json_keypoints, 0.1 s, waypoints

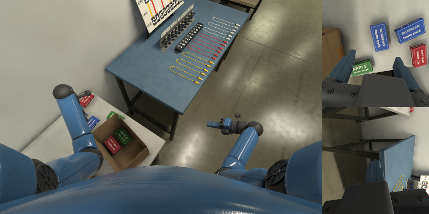R 420 -285 927, 34 75 -57, 24 52 82, 0. L 458 445 978, 0 10 -99, 80 60 6, 80. Base. Head 0 61. Camera 95 0 1733, 48 0 -88, 0 -100 0
{"right": {"points": [379.2, -374.4, 995.3, 417.9, -290.1, 918.5, 422.6, -279.7, 934.9]}, "left": {"points": [457.6, 433.0, 1097.1, 497.7, 475.4, 980.9, 417.5, 415.5, 974.6]}, "base": [0.0, 0.0, 0.000], "head": [0.000, 1.071]}

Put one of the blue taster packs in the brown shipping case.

{"right": {"points": [379.1, -374.4, 994.5, 417.4, -290.1, 917.6, 422.1, -279.6, 934.0]}, "left": {"points": [468.3, 465.7, 1040.8, 497.2, 509.2, 921.7, 439.1, 427.3, 920.0]}, "base": [-0.2, 0.4, 0.000], "head": [0.002, 1.070]}
